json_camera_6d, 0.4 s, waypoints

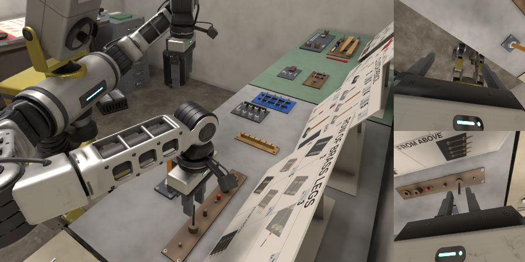R -6 156 567, -2 81 59, -57 47 -67, 30. L -43 -171 814, -2 81 59, -28 56 -78, 110. Base. Camera 562, 2 -81 -59
{"right": {"position": [-0.006, 0.156, 0.567], "rotation": [0.819, 0.348, -0.455, -0.573, 0.473, -0.670], "gripper": 0.030}, "left": {"position": [-0.043, -0.171, 0.814], "rotation": [0.959, 0.183, -0.214, -0.281, 0.560, -0.779], "gripper": 0.110}, "base": [0.000, 0.000, 0.000]}

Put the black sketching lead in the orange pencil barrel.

{"right": {"position": [-0.007, 0.159, 0.570], "rotation": [0.820, 0.345, -0.457, -0.572, 0.471, -0.671], "gripper": 0.030}, "left": {"position": [-0.043, -0.171, 0.815], "rotation": [0.959, 0.183, -0.214, -0.281, 0.560, -0.779], "gripper": 0.110}, "base": [-0.001, 0.000, 0.000]}
